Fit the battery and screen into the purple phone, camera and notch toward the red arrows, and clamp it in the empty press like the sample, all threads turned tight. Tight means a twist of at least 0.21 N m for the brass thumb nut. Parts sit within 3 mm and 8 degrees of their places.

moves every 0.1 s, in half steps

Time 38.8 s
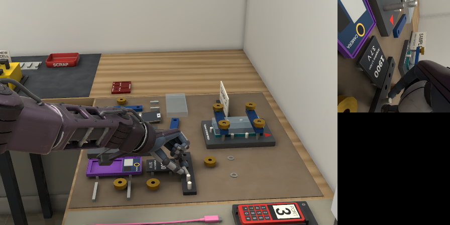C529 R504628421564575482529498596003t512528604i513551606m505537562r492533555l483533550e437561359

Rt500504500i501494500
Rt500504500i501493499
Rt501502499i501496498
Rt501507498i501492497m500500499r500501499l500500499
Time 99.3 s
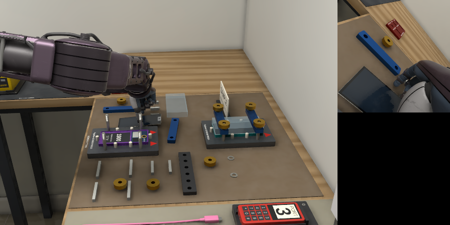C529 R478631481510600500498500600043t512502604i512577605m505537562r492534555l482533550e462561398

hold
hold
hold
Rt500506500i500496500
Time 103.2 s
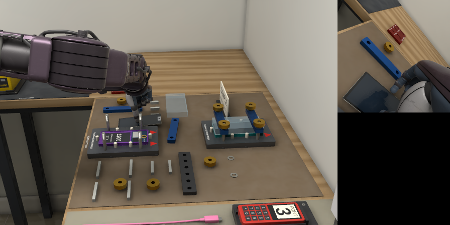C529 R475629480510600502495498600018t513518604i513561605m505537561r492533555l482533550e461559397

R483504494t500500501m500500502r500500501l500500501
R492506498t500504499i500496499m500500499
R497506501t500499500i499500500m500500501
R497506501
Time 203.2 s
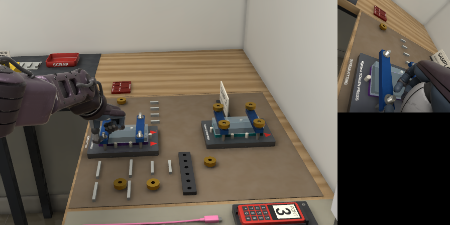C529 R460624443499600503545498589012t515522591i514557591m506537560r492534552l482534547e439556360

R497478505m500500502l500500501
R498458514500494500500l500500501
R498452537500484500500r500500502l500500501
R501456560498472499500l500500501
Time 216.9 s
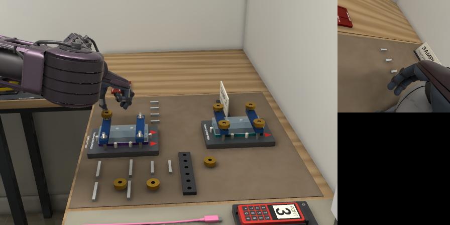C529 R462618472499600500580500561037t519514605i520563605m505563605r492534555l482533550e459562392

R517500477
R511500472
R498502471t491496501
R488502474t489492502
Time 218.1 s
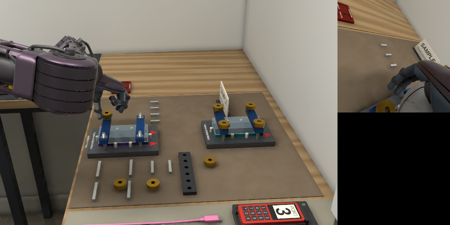C529 R460618467500600500580500561043t510507605i520563605m505563605r492534555l482533550e458563387

Rt504505500
Rt504506500
Rt504508500
Rt504509500
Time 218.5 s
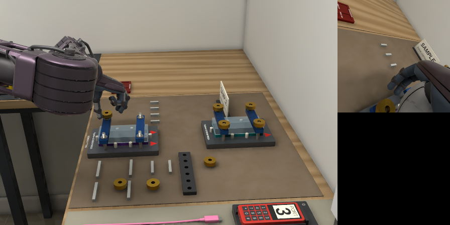C529 R460618467499600500580500561042t512509605i520563605m505563605r492534555l482533550e458563387

Rt503510499
Rt503510499
Rt503511499
Rt503511499
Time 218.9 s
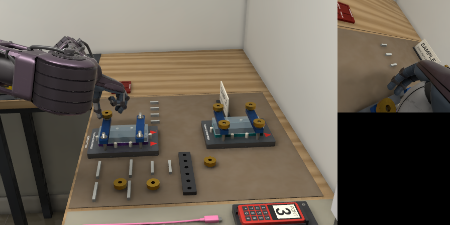C529 R460618467499600500580500561040t513511605i520563605m505563605r492534555l482533550e458563387

Rt503512499
Rt502513499
R499498511t502514498
R496500522
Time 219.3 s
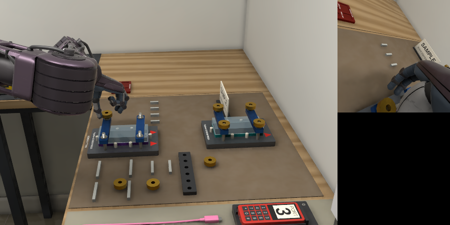C529 R459618467499600500580500561039t513512605i520563605m505563605r492534555l482533550e458563388

R500500529t502514498
R506500529t501514498
R514498522t499513498
R521498512
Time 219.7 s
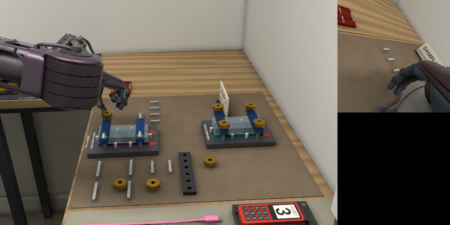C529 R460618472500600500580500560027t515524603i520563605m505563605r492534555l482533550e459564392

R522500499t498497501e499488497
R522500490t498491501e496488485
R517500483t498490501
R513500477t498490501
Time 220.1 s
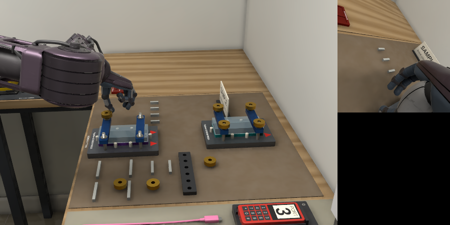C529 R464618471500600501580500561028t516523603i520563605m505563605r492534555l482533550e459562390

R504502473t496490501
R496502471t495488501
R482502478t495486502
R473502487t496484502
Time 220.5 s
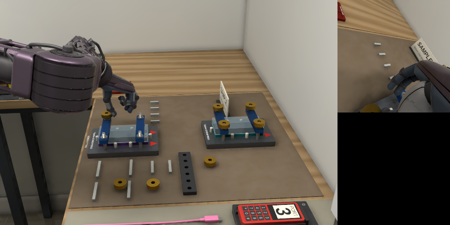C529 R465618466500600501580500560030t510521603i520563605m505563605r492534555l482533550e457562385

R469502501t500485501
R471502511
R475500519t504496500
R482500525t503501500
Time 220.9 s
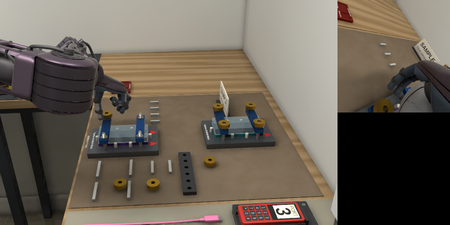C529 R460619467500600500580500561045t510506604i520563605m505563605r492534555l482533550e458563387

R492500527t503505500
R501500527t502508500
R510500520t501510500
R518500513t500510500
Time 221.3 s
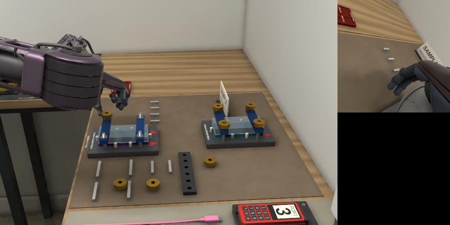C529 R459619471499600500580500561042t513509605i520563605m505563605r492534555l482533550e459564392

R524498500t499510499
R527498490t497510499
R523500480
R517500473t492504499
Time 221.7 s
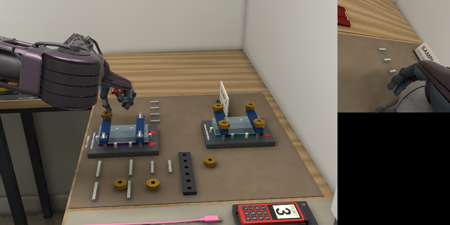C529 R464618471499600501580500560029t519521604i520563605m505563605r492534555l482533550e459563390

R507502470t491499500
R497502472t491494501
R485502480t493491501e493494481
R476502489t496489501
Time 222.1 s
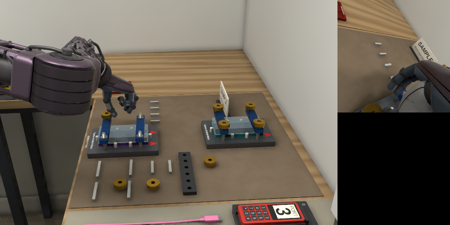C529 R465618467500600501580500560026t510525603i520563605m505563605r492534555l482533550e457562385

R473500501t499490501
R473500510t502492501
R477500511t505493501
Rt508496501
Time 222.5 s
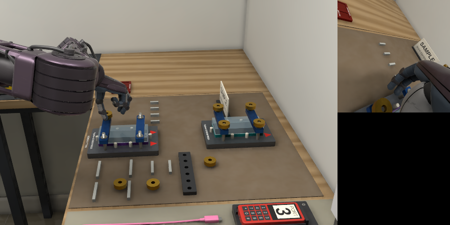C529 R461619467500600500580500561039t504512604i520563605m505563605r492534555l482533550e457563387

Rt510500501
Rt510503501
Rt509505501
Rt507506500
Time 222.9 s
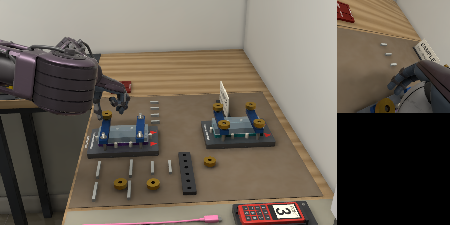C529 R460619467499600500580500561042t512509605i520563605m505563605r492534555l482533550e458563387

Rt505507500
Rt504508499
Rt503509499
Rt502510499
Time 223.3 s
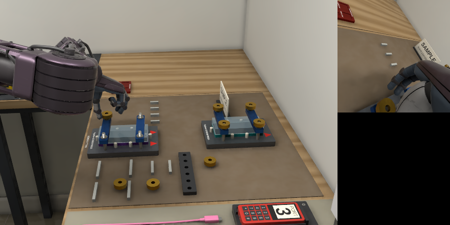C529 R460619467499600500580500561040t515511605i520563605m505563605r492534555l482533550e458563387

Rt501510499
Rt501511499
R499498511t500512499
R495498520t500512499
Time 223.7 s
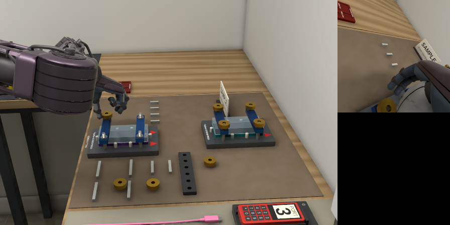C529 R459619467499600500580500561039t514512605i520563605m505563605r492534555l482533550e458563388

R496500527t500513499
R504500529
R514500522t500512498
R520500514t498509498
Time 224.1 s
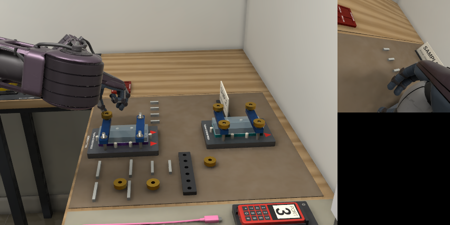C529 R460619472499600500580500561030t516521604i520563605m505563605r492534555l482533550e459564392

R523500502t497504499
R524498491t497499500
R519498482t497497500
R514500475t497494501
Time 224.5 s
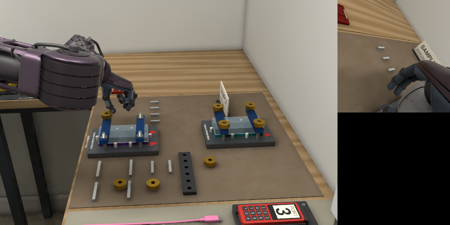C529 R464619471499600500580500560025t515526603i520563605m505563605r492534555l482533550e459563390

R506500474t497492501
R497502474t496489501
R485502480t496487502
R476502489t497486502
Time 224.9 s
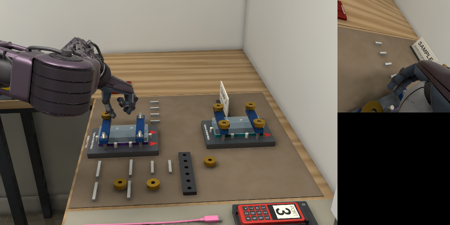C529 R464619466500600501580500560029t510521603i520563605m505563605r492534555l482533550e457563385

R471500500t500487502
R471500511t502489501e506500516
R473500520t505493500e511498525
R478500527t507497500
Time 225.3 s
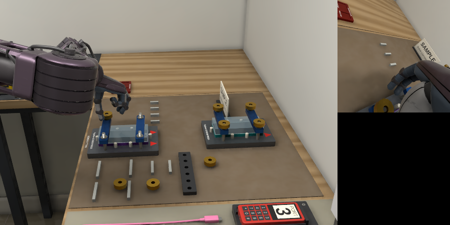C529 R460619467500600500580500560043t509507604i520563605m505563605r492534555l482533550e458563387

R477498525t507502500
R475496515t505505500e508498521
R481496493t501506500e501484503
R494498471t499506500e491478476
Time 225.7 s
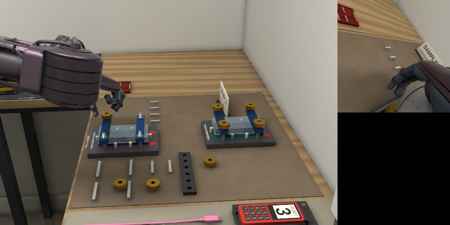C529 R457618470500600500580500561040t515511604i520563605m505563605r492534555l482533550e459562391

R503500466e486486463
hold
hold
hold
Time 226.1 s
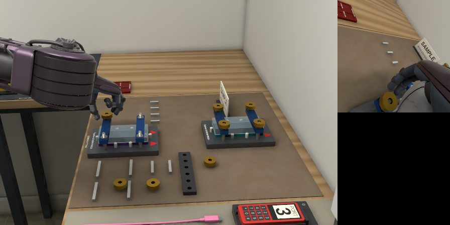C529 R457619465500600501580500561036t513515604i520563605m505563605r492534555l482533550e458560387

R508484497498498499500t499499500i500501500m500501500
R521470488498494499500
R547466475500488500500
R571474462500482500500
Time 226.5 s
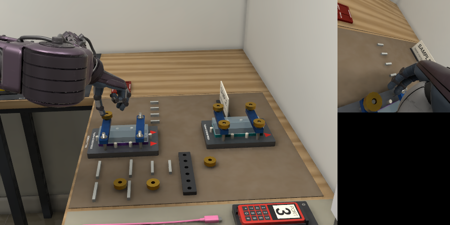C529 R463614462499600500576501565037t512514605i520564605m505564605r492534555l482533550e456557382

R591486452500476500500
R600496447500474500500
R603504444501474498500
R603508444501474498500
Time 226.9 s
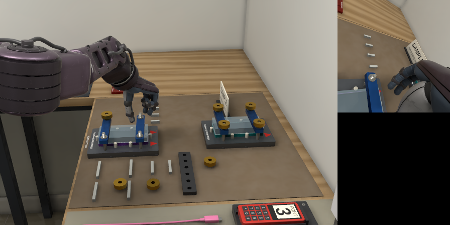C529 R479613453499600500566501575037t512514605i520564605m505564605r492534555l482533550e449554372

R605514445501472498500
R604516447499472497500e506498505
R602522446499472497500e514504518
R601524445499474497500
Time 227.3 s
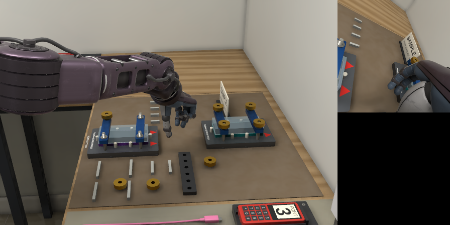C529 R502617441500600500550500587037t512514605i520564605m505564605r492534555l482533550e449554372

R594530449500474500500
R586532454500476500500
R566534467499482497500
R546532477499488497500
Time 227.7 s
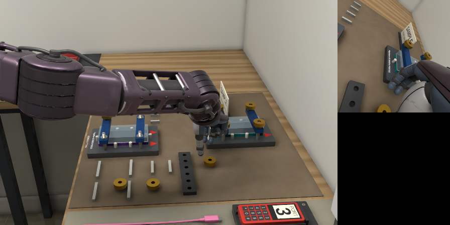C529 R517623433500600500537500593037t512514605i520564605m505564605r492534555l482533550e454561380

R524520487
hold
hold
hold
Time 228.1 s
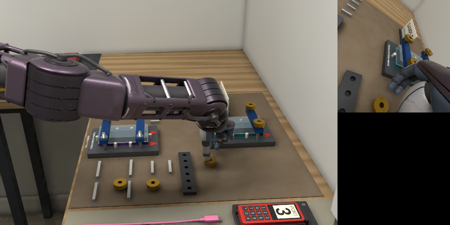C529 R520625431500600500536500593037t512514605i520564605m505564605r492534555l482533550e456563383

hold
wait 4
R496510498
R496522498
R498530499500498500500
